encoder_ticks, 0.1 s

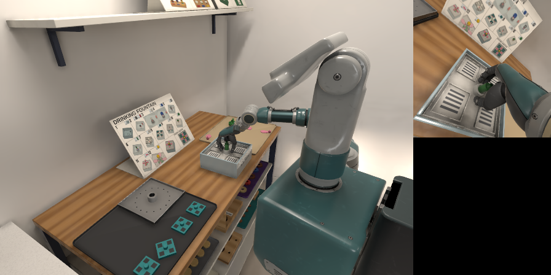R joints 77 77 -82 97 79 -49 12, 563 -371 964, 1 0 -100, 98 19 1, 38, tips 15 21 124, 24 73 125, 6 74 126, -10 42 59, -22 41 53. Torso joints 705. Base. Camera -43 392 1565, 61 -63 -48, -73 -68 -3
2926,2926,1111,3156,2944,1493,2186,38,15,21,124,24,73,125,6,74,126,-10,42,59,-22,41,53,705,0,0,2048

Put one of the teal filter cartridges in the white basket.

2992,2931,1077,3169,2959,1463,2191,32,15,25,124,24,68,125,6,69,126,-10,41,66,-21,39,60,705,0,0,2048
